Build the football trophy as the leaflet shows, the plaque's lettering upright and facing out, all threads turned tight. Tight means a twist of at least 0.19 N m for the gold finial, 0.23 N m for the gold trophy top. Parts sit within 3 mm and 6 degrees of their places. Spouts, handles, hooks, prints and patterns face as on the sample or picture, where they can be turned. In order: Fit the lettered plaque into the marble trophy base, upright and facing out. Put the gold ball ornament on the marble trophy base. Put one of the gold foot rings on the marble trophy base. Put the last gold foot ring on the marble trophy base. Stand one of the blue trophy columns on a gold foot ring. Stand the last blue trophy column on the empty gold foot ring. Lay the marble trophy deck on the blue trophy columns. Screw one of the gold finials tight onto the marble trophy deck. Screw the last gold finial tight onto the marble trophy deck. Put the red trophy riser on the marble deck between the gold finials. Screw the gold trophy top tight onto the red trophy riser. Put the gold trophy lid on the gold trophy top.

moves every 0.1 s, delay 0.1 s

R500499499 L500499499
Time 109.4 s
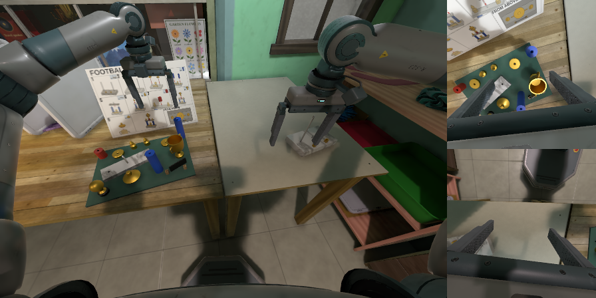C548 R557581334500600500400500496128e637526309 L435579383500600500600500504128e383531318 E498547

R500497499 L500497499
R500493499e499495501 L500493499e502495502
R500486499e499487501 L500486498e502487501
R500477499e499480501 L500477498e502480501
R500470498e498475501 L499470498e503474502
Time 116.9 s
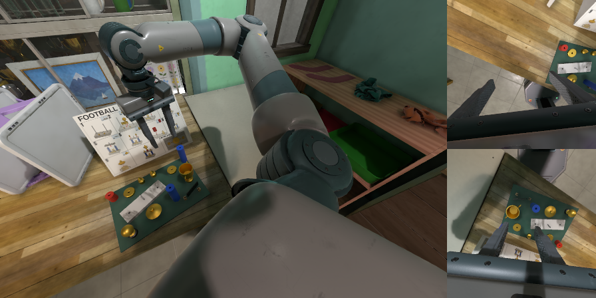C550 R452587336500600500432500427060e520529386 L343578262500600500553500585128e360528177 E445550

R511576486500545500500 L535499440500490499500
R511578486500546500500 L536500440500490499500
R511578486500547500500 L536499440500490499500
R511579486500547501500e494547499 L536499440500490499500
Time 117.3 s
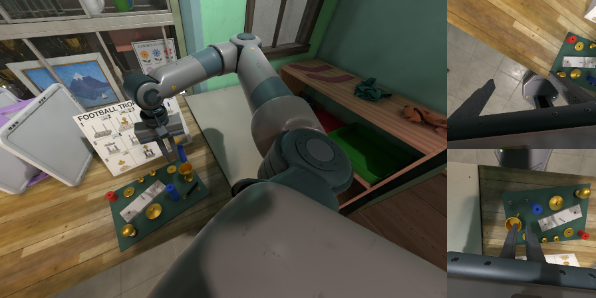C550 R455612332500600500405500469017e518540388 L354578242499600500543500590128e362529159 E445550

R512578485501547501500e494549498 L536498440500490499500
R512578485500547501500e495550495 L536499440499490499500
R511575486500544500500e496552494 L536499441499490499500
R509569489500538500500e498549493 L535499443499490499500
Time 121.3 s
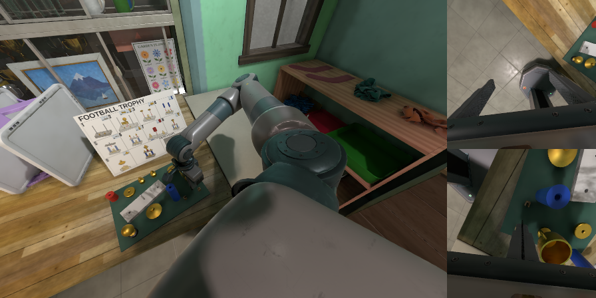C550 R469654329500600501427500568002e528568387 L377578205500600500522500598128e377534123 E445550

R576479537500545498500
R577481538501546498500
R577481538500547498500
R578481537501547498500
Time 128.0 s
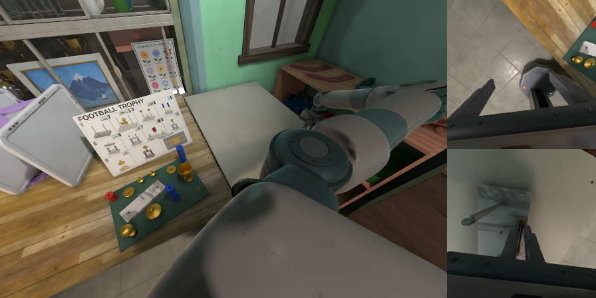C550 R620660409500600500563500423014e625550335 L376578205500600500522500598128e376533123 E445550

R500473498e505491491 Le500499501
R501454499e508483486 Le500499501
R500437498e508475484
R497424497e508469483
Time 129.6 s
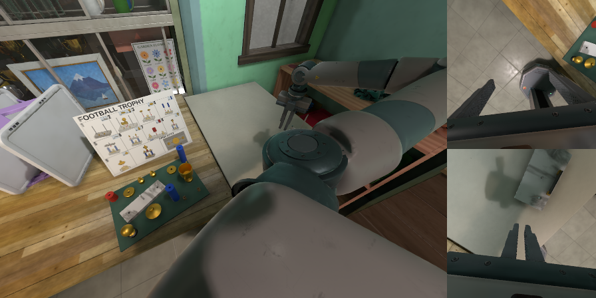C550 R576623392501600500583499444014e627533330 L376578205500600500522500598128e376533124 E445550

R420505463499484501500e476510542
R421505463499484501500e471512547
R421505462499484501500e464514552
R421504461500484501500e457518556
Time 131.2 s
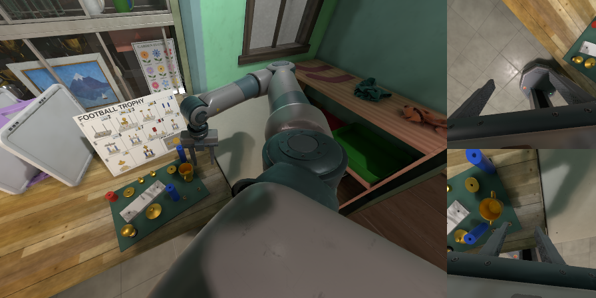C550 R477630341500600500599500511061e548559387 L377578205500600500522500598128e377533123 E445550

R432504445500484501500e391517491
R433505444500485501500e395514483
R435504443500485501500
R435505442499485500500
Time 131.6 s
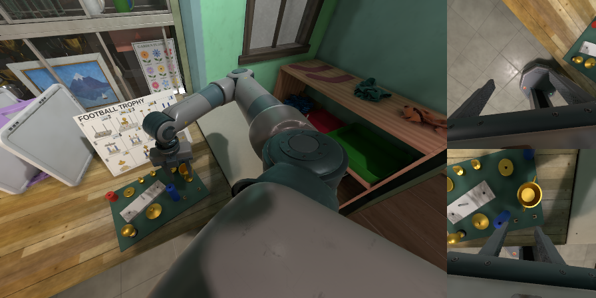C550 R456632324500600500596500527061e514564386 L377578205500600500522500598128e377533123 E445550

R435504441499484501500
R435504442499484501500e414507458
R435505442500484501500
R435507443500485501500
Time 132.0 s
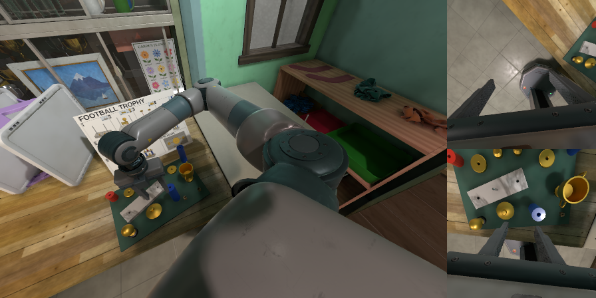C550 R436633306501600500590499543061e485568375 L377578205500600500522500598128e377533123 E445550

R437512444500485501500
R445525451500487501500
R455536459500489501500
R471532474
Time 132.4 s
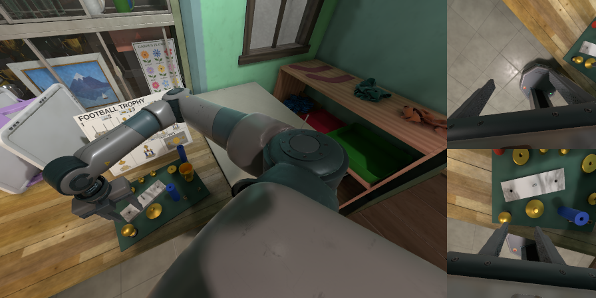C550 R418636291501600500583499555061e463570360 L377578205500600500521500598128e377533123 E445550

R485520487499496502500
hold
hold
R501500500
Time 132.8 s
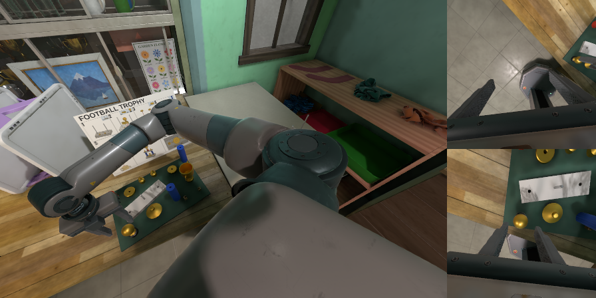C550 R409645283501600500579499562061e457575353 L378578205500600500522500598128e378533124 E445550

R501500500500500500500
hold
hold
R501509499
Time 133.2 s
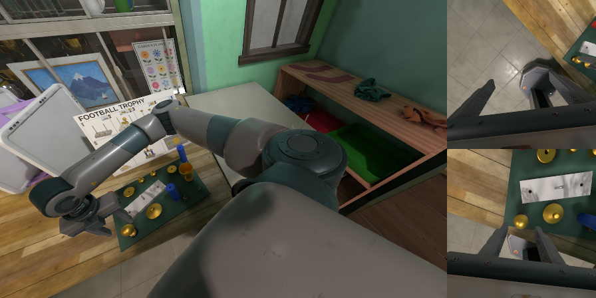C550 R409645282500600500579500562061e457575352 L377578205500600500522500598128e377533123 E445550

R500518499
R500519499
hold
hold
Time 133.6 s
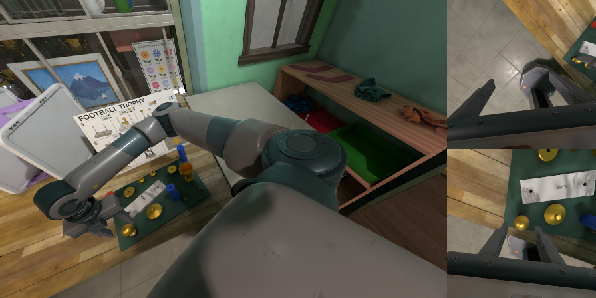C550 R408649282501600500579500562061e457578351 L377578205500600500521500598128e377533123 E445550

hold
hold
R502499500
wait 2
R502499501
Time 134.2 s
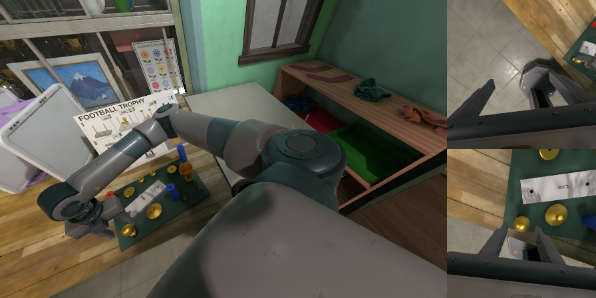C550 R408650282500600500579500562061e457579351 L377578205500600500522500598128e377533123 E445550

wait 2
R502507501
R502516501
R502525501
R502529501
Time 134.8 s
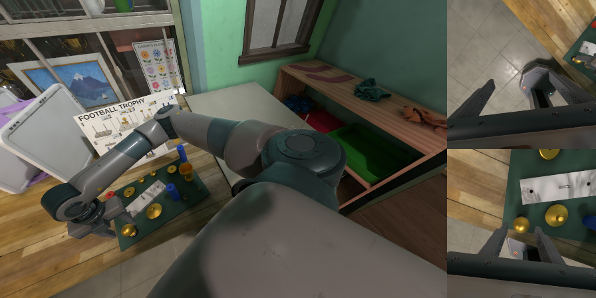C550 R408653282500600500579500562061e458580351 L377578205500600500522500598128e377533124 E445550

R501526501
R501520500
R501512500500499501500
R501506500
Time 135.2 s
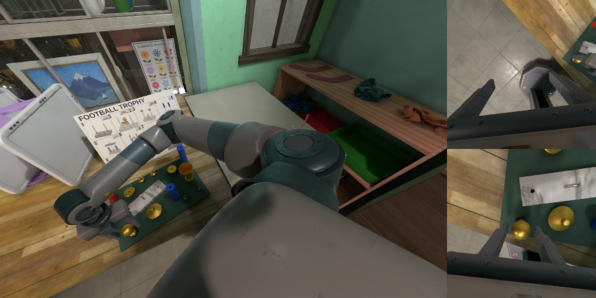C550 R408661282501600500578500562061e459584350 L377578205500600500522500598128e377533123 E445550

hold
R502500500500500500460
R502499500500500500460
R501499500500500500460
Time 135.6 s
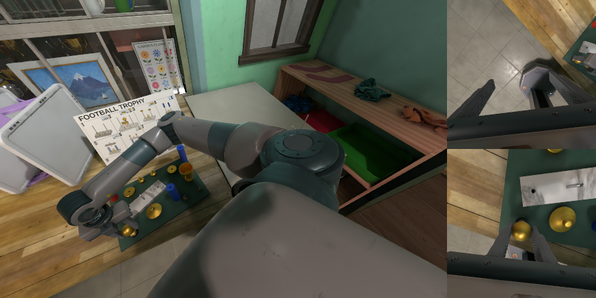C550 R408662282500600500578500563041e459585350 L377578205500600500522500598128e377533123 E445550

R501499500500500500490
R501499500500500500490
R501499501500500500490
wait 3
R502499500
Re498497499
hold
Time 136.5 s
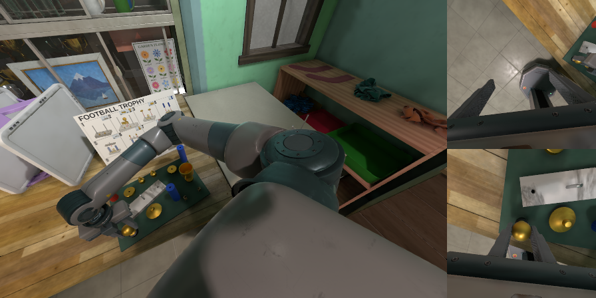C550 R408662283500600500578500563041e459585350 L377578205500600500522500598128e377533123 E445550

hold
hold
hold
R501488500
R501474500
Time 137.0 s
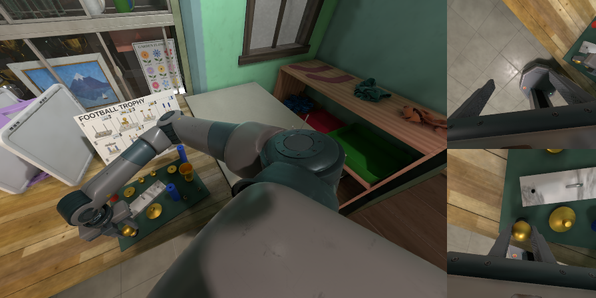C550 R408662282500600500578500563041e459585350 L377578205500600500522500598128e377533123 E445550

R501453501
R504437502
R511428509
R521427518
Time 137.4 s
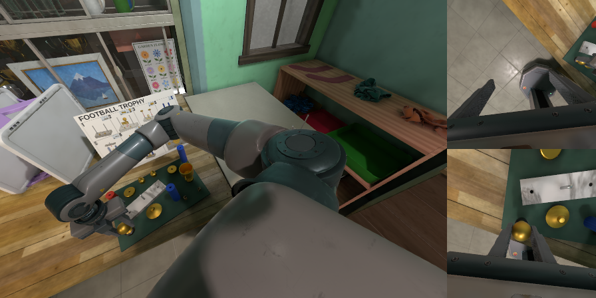C550 R408654282500600500578500562041e458579352 L377578205500600500522500598128e377533123 E445550

R536440533
R549455545e542469545
R558472554
R563482558
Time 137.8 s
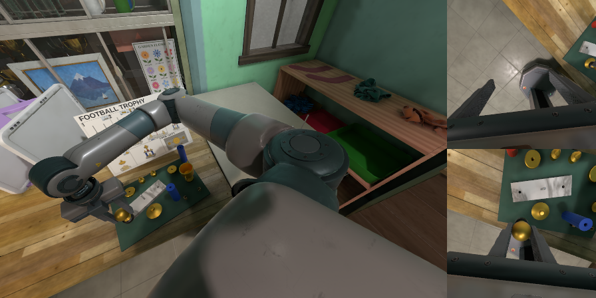C550 R417632291499600500578501563041e464568362 L377578205500600500522500598128e378533124 E445550

R565488559
R566491558
R567492558
R568493558e592489534
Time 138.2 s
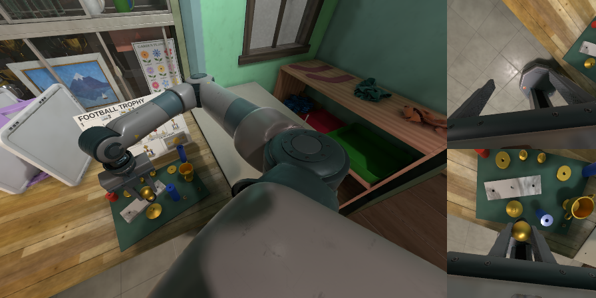C550 R435627308499600500578501563041e485563377 L377578205500600500522500598128e377533123 E445550

R568492557e597486529
R569492557e600484521
R569492555e604485514
R569492555e607484506
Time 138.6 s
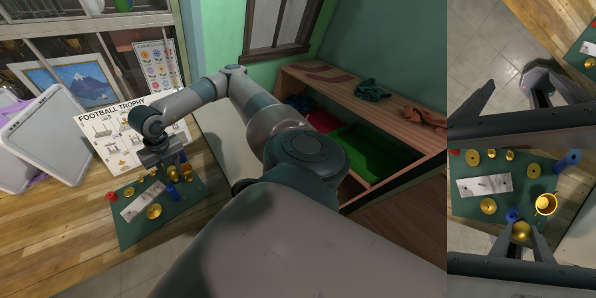C550 R455625326500600500578501563041e514560387 L377578205500600500521500598128e377533123 E445550

R570492554e608484497
R570492553e609483489
R570491552e605482480
R571491551
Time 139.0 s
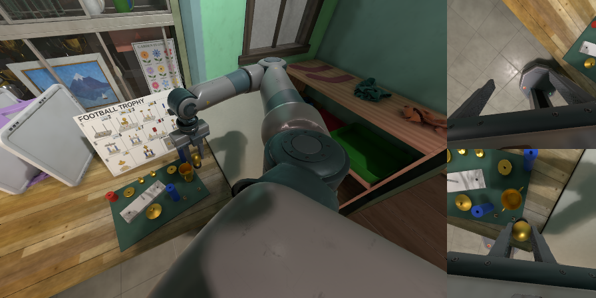C550 R473623341500600499578501563041e548555388 L377578205500600500522500598128e377533123 E445550

R571491550
R572491549
R573491548
R574491547
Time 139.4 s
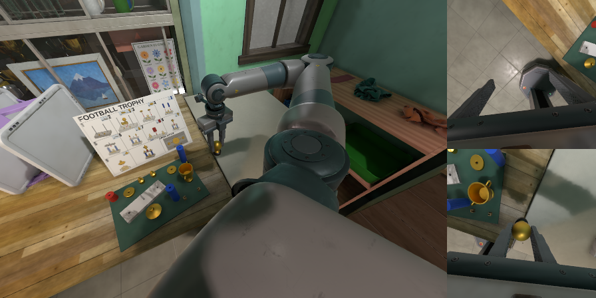C550 R496620359500600499578501563041e579549378 L377578205500600500522500598128e377533123 E445550

R575492546e569486449
R575491544e562488448
R576491542e555489448
R577491540e549489449
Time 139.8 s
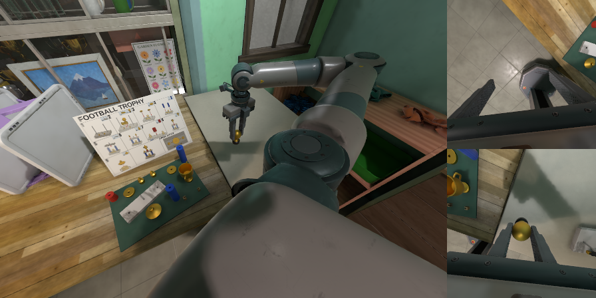C550 R519618374500600499578501562041e603544363 L377578205500600500521500598128e376533123 E445550

R579491538e542491451
R579491537e535492455
R580491535e531493457
R581491533e526495461
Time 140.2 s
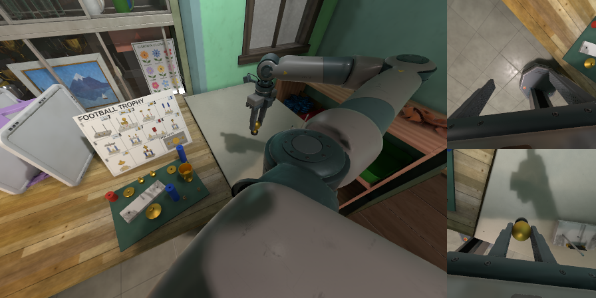C550 R542615387500600499578501562041e617541347 L377578205500600500522500598128e376533123 E445550

R581491532e522496465
R582492532e517496471
R582492531e513498477
R582492531e510497481
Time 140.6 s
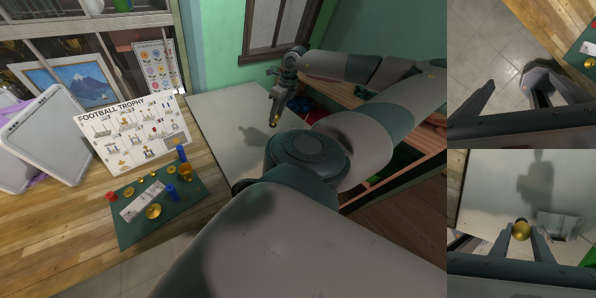C550 R563613396499600499578501562041e624539336 L377578205500600500522500598128e376533123 E445550

R581494531e506500489
R580499531e503501494
R572516528e500506501
R562535524e498511505
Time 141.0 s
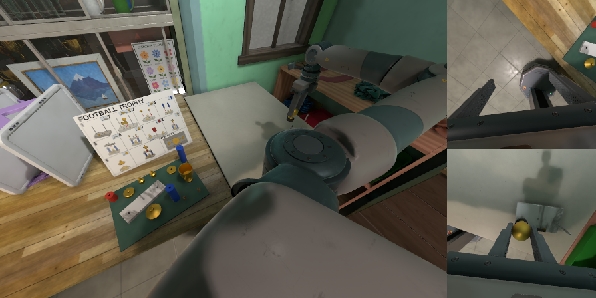C550 R588611407499600499578501562041e627539331 L376578205500600500522500598128e376533123 E445550

R543557517e496518510
R526571510e495521511 Le500500499
R512578504e494522512 Le500499500
R504577501e493522513 Le500499500
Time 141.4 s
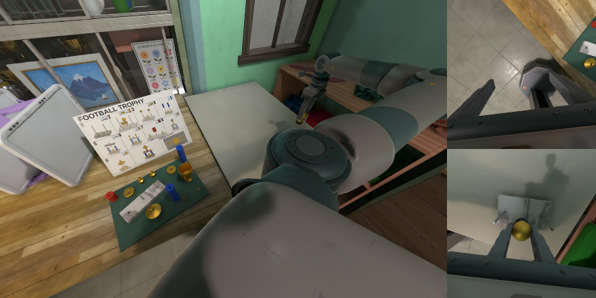C550 R607625414499600499578501562041e626544333 L376578205500600500522500598128e376533123 E445550

R501565499
R500549499
R500530498
hold
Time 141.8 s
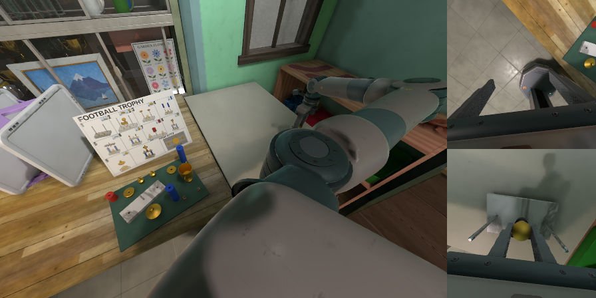C550 R608647415500600499578500562041e624550337 L376578205500600500522500598128e376533123 E445550

hold
hold
hold
hold
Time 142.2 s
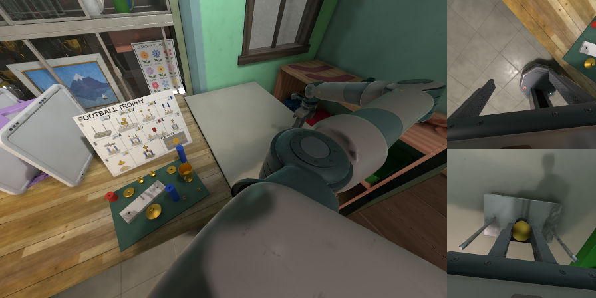C550 R608651415500600500578500563041e623551338 L376578205500600500522500598128e376533123 E445550

hold
hold
R499498498
hold
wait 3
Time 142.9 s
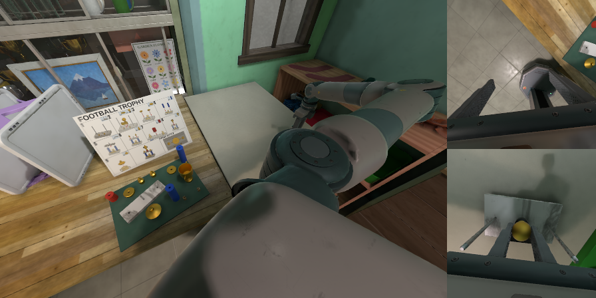C550 R607651415500600500578500563041e623551338 L376578205500600500522500598128e376533123 E445550

R500504499
R499509499
R499513499
R500513499
R500514499e498508502
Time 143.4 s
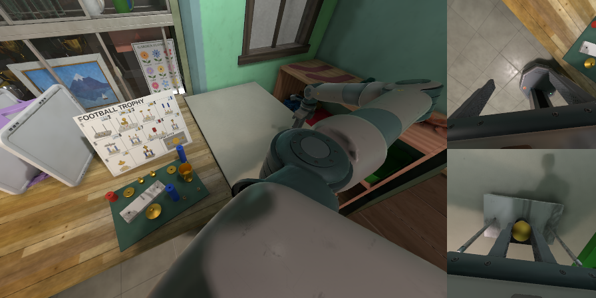C550 R607654415500600500578500563041e623551339 L376578205500600500522500598128e376533123 E445550

R500515499
R500517499
R500516499
R501517499
